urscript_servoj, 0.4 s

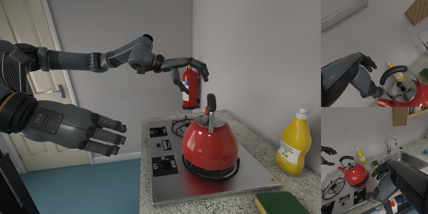R joints -5 42 18 130 -128 70 -111, 506 -227 250, 37 67 -65, 83 -55 -9, 50, tips 17 14 124, 27 79 125, 6 80 125, -16 80 121. L joints 71 36 -52 74 -153 41 -131, 771 -29 286, 57 -17 -81, -77 23 -59, 58, tips 17 -9 123, 27 -83 124, 6 -84 125, -16 -84 121. Torso joints 803. Camera 603 -530 406, 7 93 -36, 99 -11 -7
servoj([-0.0932, 0.7249, 0.3221, 2.2694, -2.2389, 1.2177, -1.9450]) # right
rq_move(123) # right
set_thumb([0.017, 0.014, 0.124]) # right
set_index([0.027, 0.079, 0.125]) # right
set_middle([0.006, 0.080, 0.125]) # right
set_ring([-0.016, 0.080, 0.121]) # right
servoj([1.2406, 0.6228, -0.9073, 1.2950, -2.6779, 0.7172, -2.2779]) # left
rq_move(100) # left
set_thumb([0.017, -0.009, 0.123]) # left
set_index([0.027, -0.083, 0.124]) # left
set_middle([0.006, -0.084, 0.125]) # left
set_ring([-0.016, -0.084, 0.121]) # left
set_torso([0.803])

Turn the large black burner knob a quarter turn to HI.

servoj([0.2724, 0.7591, -0.0603, 2.1679, -2.5951, 1.5427, -1.6857]) # right
rq_move(152) # right
set_thumb([0.017, 0.018, 0.123]) # right
set_index([0.026, 0.075, 0.124]) # right
set_middle([0.006, 0.077, 0.125]) # right
set_ring([-0.016, 0.077, 0.121]) # right
servoj([1.1297, 0.8744, -0.8526, 1.5901, -2.6584, 0.7807, -2.2227]) # left
rq_move(101) # left
set_thumb([0.016, -0.009, 0.123]) # left
set_index([0.027, -0.084, 0.124]) # left
set_middle([0.006, -0.083, 0.125]) # left
